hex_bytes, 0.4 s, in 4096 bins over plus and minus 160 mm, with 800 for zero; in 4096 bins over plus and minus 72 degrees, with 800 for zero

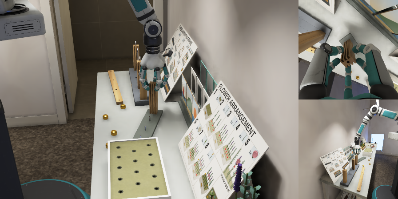R 5 637 1390, 0 100 0, -23 0 -97, 47, tips 0 -32 147, 30 -10 147, 19 25 147, -19 26 147, -30 -10 147. Base. Camera 784, -1 45 89, 100 2 0

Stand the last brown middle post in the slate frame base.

7FD7FE806800800800C3380084F81A7CC81B80D7DE7D18148287C580B83A812805800800800
